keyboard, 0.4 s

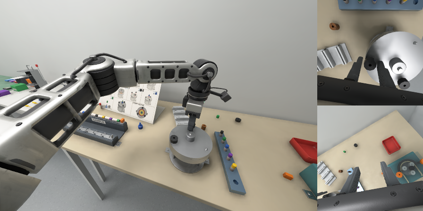R 430 91 209, 30 82 49, 81 5 -58, 50. L 133 286 323, 0 100 0, -44 0 -90, 36. Base. Head 19 32. Camera 406, 0 52 85, 100 0 0

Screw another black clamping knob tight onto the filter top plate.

L> q8 x36
